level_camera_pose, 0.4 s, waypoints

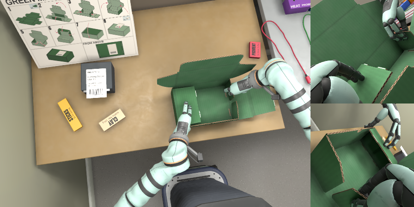R 291 933 232, -3 100 9, -96 0 -26, 0, tips 13 33 104, 15 43 105, 3 43 105. L 112 911 130, 14 92 35, -13 37 -92, 81, tips 13 15 99, 18 -80 106, 3 -90 105. Base. Camera 1810, 0 98 20, 100 0 0
R573733308497600509404500474000t500500500i500500500m500500500 L528728283514592535487537408081t500500500i500500500m500500500 B500500500

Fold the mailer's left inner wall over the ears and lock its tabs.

R573734308497600509404499474000t502515494i501489495m500495498 L528731283515598509485511402081t500499500
